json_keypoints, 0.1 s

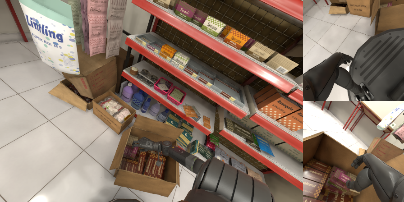R 357 -395 255, 27 15 -95, 83 46 31, 49, tips 15 15 124, 23 78 125, 7 79 125, -10 40 66, -22 39 60. L 170 131 305, -35 -13 -93, -91 28 31, 96, tips 15 12 123, 21 -106 124, 4 -106 125, -13 -107 122, -28 -104 102. Base. Head -48 29. Camera 285 -69 1051, 30 -65 -69, -66 -67 34
{"right": {"points": [324.8, -413.7, 368.7, 328.6, -411.2, 243.9, 385.8, -379.8, 265.2], "thumb": [15.2, 15.0, 124.5], "index": [23.2, 78.5, 125.3], "middle": [6.5, 78.8, 125.0], "ring": [-9.9, 40.3, 66.3], "little": [-21.5, 39.3, 59.9]}, "left": {"points": [212.4, 146.2, 415.7, 117.4, 147.2, 322.3, 222.8, 114.2, 286.8], "thumb": [15.1, 12.0, 123.1], "index": [21.1, -105.7, 124.2], "middle": [4.0, -106.2, 125.3], "ring": [-12.5, -106.9, 121.6], "little": [-28.1, -104.4, 102.2]}, "base": [0.0, 0.0, 0.000], "head": [-0.839, 0.498]}

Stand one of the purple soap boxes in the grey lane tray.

{"right": {"points": [325.5, -413.3, 365.6, 329.3, -410.7, 240.9, 386.5, -379.5, 262.1], "thumb": [15.3, 14.8, 124.5], "index": [23.3, 78.3, 125.3], "middle": [6.5, 78.7, 125.1], "ring": [-9.9, 40.3, 66.4], "little": [-21.3, 39.3, 60.0]}, "left": {"points": [212.6, 146.4, 415.5, 117.5, 147.4, 322.2, 222.9, 114.3, 286.6]}}
